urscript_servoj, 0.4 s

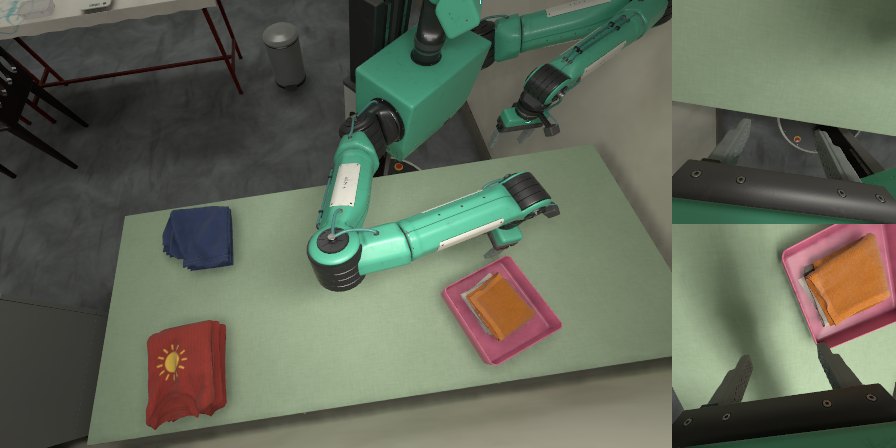R joints 120 51 -103 121 -71 90 9, 469 -218 215, 3 -2 -100, 86 -52 3, 79. L joints 116 38 -94 139 112 -83 64, 329 114 180, 0 0 -100, -58 -82 0, 79. Torso joints 480. Base. Camera 450 -642 947, -34 23 -91, 68 73 -6
servoj([2.0909, 0.8951, -1.7921, 2.1154, -1.2354, 1.5747, 0.1547]) # right
rq_move(72) # right
servoj([2.0174, 0.6641, -1.6432, 2.4331, 1.9516, -1.4428, 1.1170]) # left
rq_move(72) # left
set_torso([0.480])
set_base([0.000, 0.000, 0.0000])

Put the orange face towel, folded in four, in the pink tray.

servoj([2.1611, 0.9282, -1.7643, 2.2610, -1.1272, 1.5818, 0.3925]) # right
rq_move(51) # right
servoj([2.0341, 0.6681, -1.6248, 2.4214, 1.9853, -1.4581, 1.1051]) # left
rq_move(51) # left
set_base([0.000, 0.000, 0.0003])
